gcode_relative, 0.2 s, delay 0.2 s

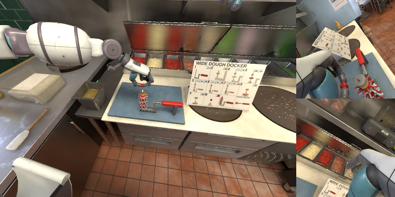R 682 -125 1462, 0 0 -100, 100 0 0, 119, tips 21 -14 152, 30 130 154, 6 130 155. L 607 166 1090, 5 -7 -100, -33 94 -9, 4, tips 24 -40 133, 28 -72 135, 9 -56 79. Base. Head 14 48. Camera 153 20 1503, 65 17 -74, 25 -97 0

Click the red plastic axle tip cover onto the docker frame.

T2 G91 G1 X-2.4 Y-0.7 Z1.4 A0.0 B0.0 C0.0 S0.0
